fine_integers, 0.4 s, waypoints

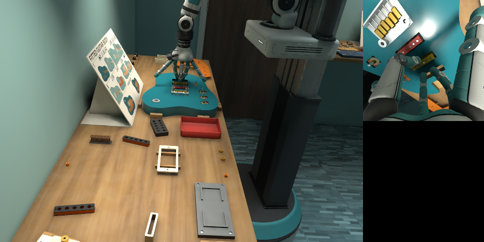R 460 -33 74, 3 1 -100, -10 -100 -1, 30, tips 0 -23 147, 112 -36 130, 14 19 147, -14 18 146, -111 -36 131. Base. Camera 615 1317 600, -11 -87 -49, -99 9 7
45979,-3255,7420,-31292,1513,-387,2990,0,-2311,14652,11207,-3622,13000,1367,1859,14650,-1367,1806,14630,-11099,-3582,13102,0,0,0

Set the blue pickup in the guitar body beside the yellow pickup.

53016,-9152,10325,-29197,2325,-137,2995,0,-2340,14664,11214,-3630,12994,1423,1915,14667,-1419,1905,14627,-11303,-3652,12892,1,-14,-1
